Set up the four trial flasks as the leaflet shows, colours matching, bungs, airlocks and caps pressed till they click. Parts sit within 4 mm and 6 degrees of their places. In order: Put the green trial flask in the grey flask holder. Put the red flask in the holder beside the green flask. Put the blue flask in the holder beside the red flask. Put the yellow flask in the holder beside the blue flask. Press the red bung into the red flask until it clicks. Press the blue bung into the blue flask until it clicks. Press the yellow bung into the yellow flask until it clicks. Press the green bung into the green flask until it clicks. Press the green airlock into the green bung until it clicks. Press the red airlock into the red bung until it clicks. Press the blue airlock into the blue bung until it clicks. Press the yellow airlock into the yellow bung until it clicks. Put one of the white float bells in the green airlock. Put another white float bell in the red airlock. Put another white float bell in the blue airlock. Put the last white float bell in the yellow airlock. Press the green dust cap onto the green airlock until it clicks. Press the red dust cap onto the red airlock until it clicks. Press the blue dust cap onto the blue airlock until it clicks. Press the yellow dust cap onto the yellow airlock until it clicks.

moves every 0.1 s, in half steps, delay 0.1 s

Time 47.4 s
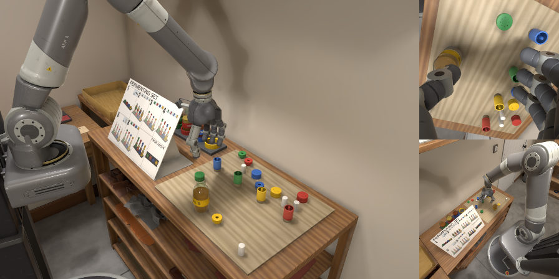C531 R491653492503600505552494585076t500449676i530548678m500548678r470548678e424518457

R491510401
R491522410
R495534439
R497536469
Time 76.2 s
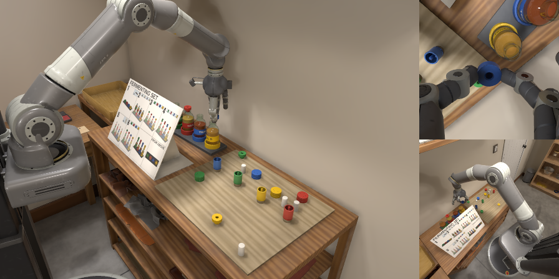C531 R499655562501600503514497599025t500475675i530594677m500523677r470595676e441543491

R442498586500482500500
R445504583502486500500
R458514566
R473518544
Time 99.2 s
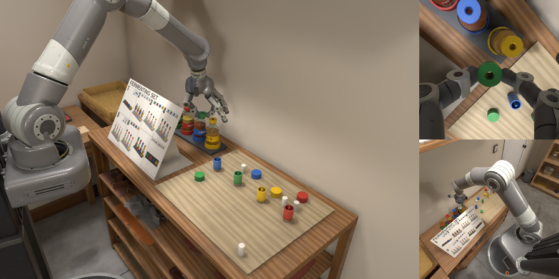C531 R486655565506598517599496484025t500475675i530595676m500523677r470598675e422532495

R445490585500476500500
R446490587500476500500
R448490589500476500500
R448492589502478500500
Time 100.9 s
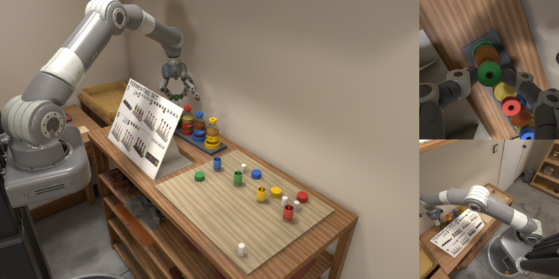C531 R455658615500598518598497520025t500475675i530595676m500523677r470598675e415554520

R498512498
R498512500
R498512500
R500510500
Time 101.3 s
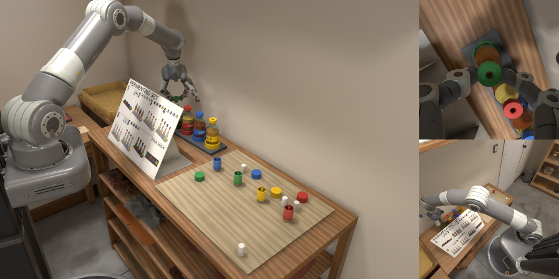C531 R455660615500598518598497520025t500475675i530595676m500523677r470598675e415555521

R500510498
R500510498
R500510500
R500510500
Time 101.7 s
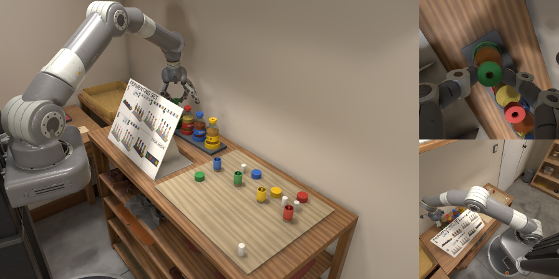C531 R455663615500598518598497520025t500475675i530595676m500523677r470598675e416556521

R500510500
R500510498
R500510500
R500514498
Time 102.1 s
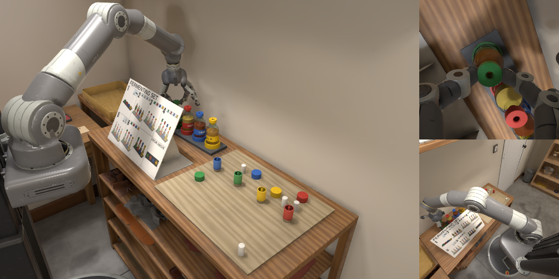C531 R455665615500598518598496520025t500475675i530595676m500523677r470598675e416556522

R500518498
R500522498
R500526500t500528488m500457478r500499500
R500530500t500529487m500456477
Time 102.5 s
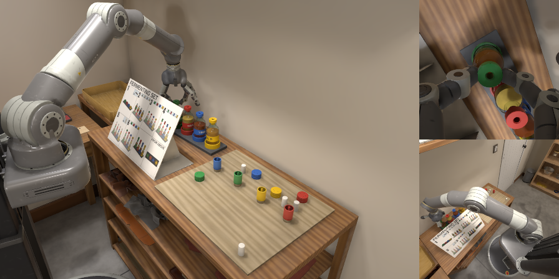C531 R455665615500598519598496520024t500476674i530595676m500523677r470598675e416557522

R502502502500500500500
R500500500498500500500r500498501
R500502500
hold
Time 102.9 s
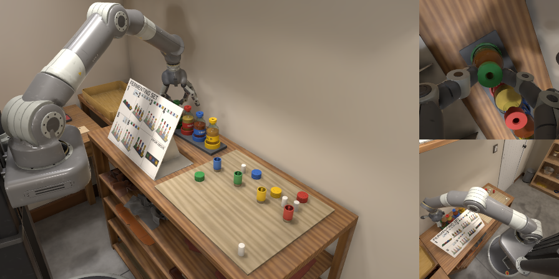C531 R455666616500598518598496520024t500476675i530595676m500523677r470596676e416557522

hold
hold
R500500498500498502500t500524490m500463482
R500498498t500509497m500485495
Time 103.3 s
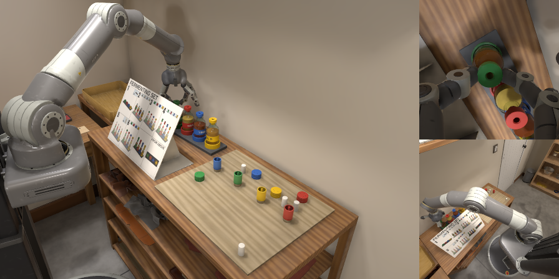C531 R455666615500598518598496520024t500476675i530595676m500523677r470595677e416557522

R500498498500498500500t500499500m500500501
Rt500498500m500502500
Rt500497500m500503500
Rt500497500m500503500
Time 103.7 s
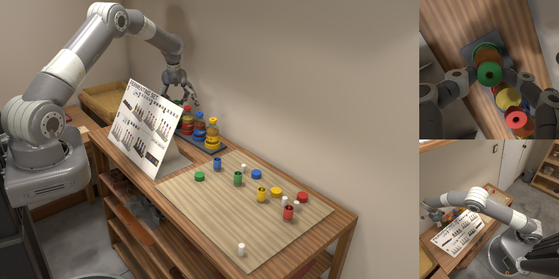C531 R455665615500598518598496521030t500473675i530595676m500526678r470595677e416556522

Rt500491500i500514493m500508500r500514493
Ri500517491r500520488
Ri500517490r500520487
R500496500i500516489r500516488
R500474500i500514490r500511491
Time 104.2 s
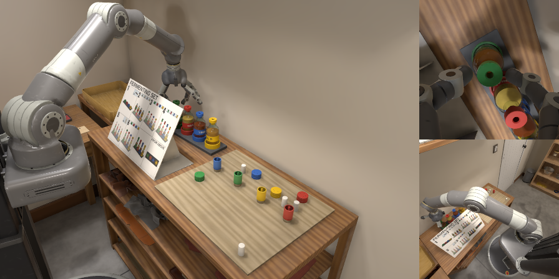C531 R455665615500598518598496521045t500465675i530610668m500533678r470612667e416556521

R503450496t500499500i500510492r500508494
R521450469498500500500
R542466434i500503498
R555482415496500501500i500504496
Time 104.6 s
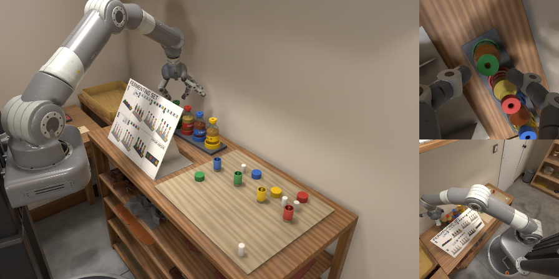C531 R456657612500598518598496521047t500464675i530622660m500534678r470624657e416552518

R556492409i500503497
R556498411496500499500t500500501
R556500411494500499500r500500499
R556500409494500499500
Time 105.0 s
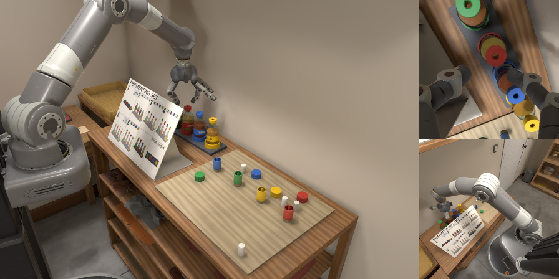C531 R469655593500599516598496521047t500463675i530625657m500534678r470624658e420542508

R558500410494500499500r500502498
R556500409494500499500r500503497
R556500409492500499500r500503497
R556502409492500499500r500505496
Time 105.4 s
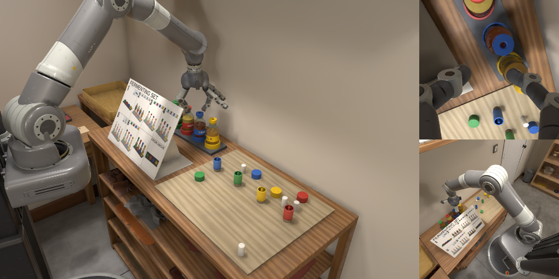C531 R482655573501599512598496521047t500463676i530625656m500534678r470621660e425537499

R556502409494500499500r500503497
R556504409494500499500
R556506409494500499500r500504496
R556508411494500499500
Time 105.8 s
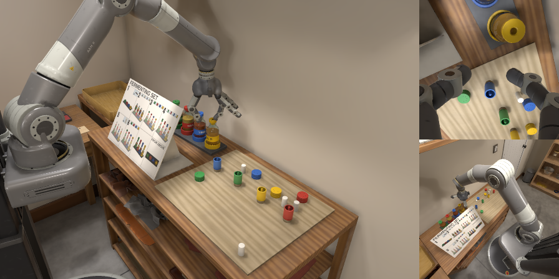C531 R494656552502600508598496522047t500463676i530625656m500534678r470620661e429534492

R554512409494500499500r500505496
R554516409494500497500r500505496
R552520411
R550528412496500499500r500501499
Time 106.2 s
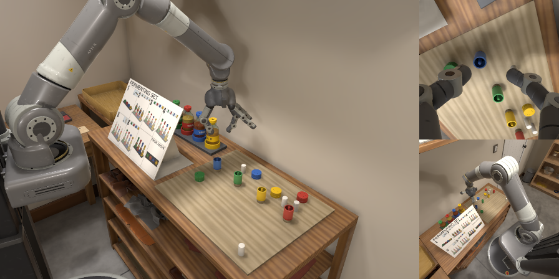C531 R507658532503600504597496522047t500463676i530625656m500534678r470624658e435534485

R548538412r500501499
R543546416496500499500
R536550423
R527550441
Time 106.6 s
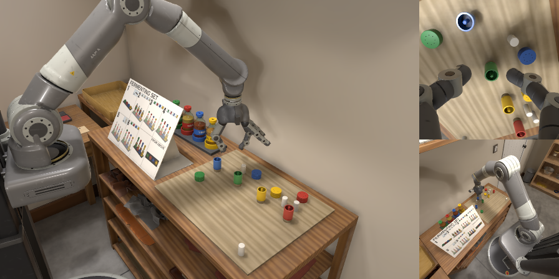C531 R517666512503600501597497522047t500463676i530625656m500534678r470623658e443538480

R518542462
R509524481
hold
R500500500
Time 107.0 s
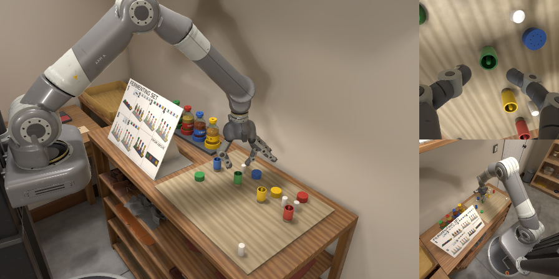C531 R522675503503600501597497522047t500463676i530625656m500534678r470623658e449542477

hold
R500504500
R500520500
R500540500
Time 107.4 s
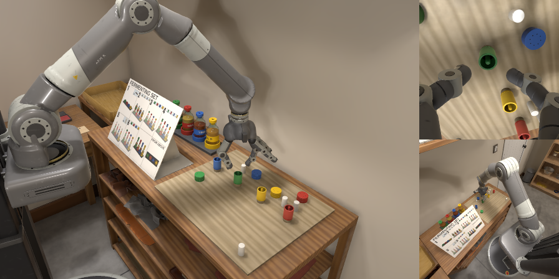C531 R522676503504600501597496522047t500463676i530625656m500534678r470623658e449542477

R500550500
R500548500
R500538500
R498530500t500504500m500497500
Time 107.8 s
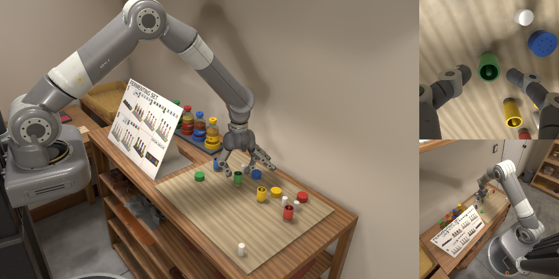C531 R522685503503600501597497522047t500463676i530625656m500534678r470623658e453548479

R500520500t500512500m500489500
R500510500t500512500m500489500
R500504500t500511500m500489500
R500500500t500508498i500497502m500489497r500500499
